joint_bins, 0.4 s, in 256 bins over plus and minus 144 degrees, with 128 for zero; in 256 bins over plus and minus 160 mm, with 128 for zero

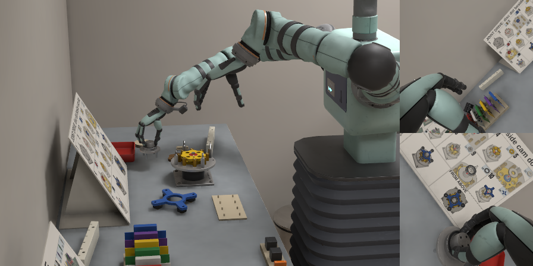R joints 55 66 -67 79 79 -40 34, 580 -361 92, 0 0 -100, 98 18 0, 23, tips 13 22 104, 18 57 105, 3 58 105. L joints 100 88 -70 126 110 -91 91, 437 239 404, 0 0 -100, -100 0 0, 81, tips 13 10 103, 18 -89 104, 3 -90 105. Torso joints 307. Base. Camera 646 1688 859, -11 -94 -34, -99 11 0

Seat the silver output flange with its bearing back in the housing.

130 133 129 134 138 126 117 25 128 128 128 128 128 128 128 128 128 128 128 128 128 128 128 128 255 128 128 128 128 128 128 128 128 128 128 128 128 128
